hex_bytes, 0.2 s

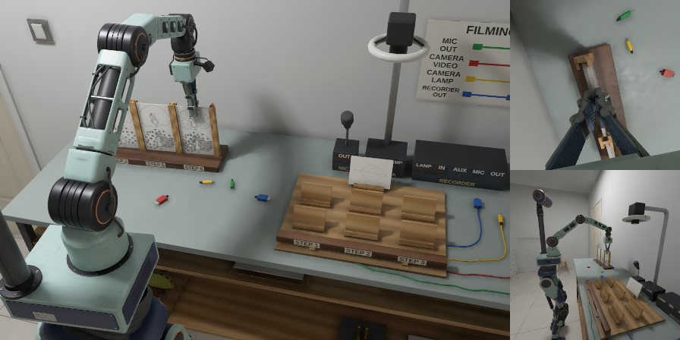R -241 824 1402, 1 100 0, -21 0 -98, 4. Base. Camera 1021, -3 61 79, 100 5 0

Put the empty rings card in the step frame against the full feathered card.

800800800800800800E6D800800800
